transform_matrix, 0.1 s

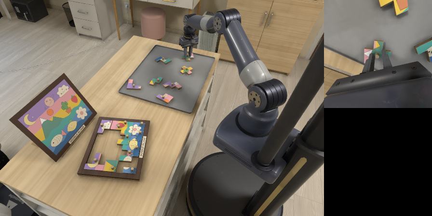R 652 -248 832, 0 0 -100, 34 94 0, 23. Base. Camera -101 755 1645, 48 -49 -72, -72 -70 0
matrix: -0.942 0.337 -0.002 0.652 0.337 0.942 0.002 -0.248 0.002 0.001 -1.000 0.832; gripper: 0.023
base: 0.000 0.000 0.000

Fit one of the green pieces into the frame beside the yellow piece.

matrix: -0.942 0.337 -0.002 0.651 0.337 0.942 0.002 -0.248 0.002 0.001 -1.000 0.832; gripper: 0.000
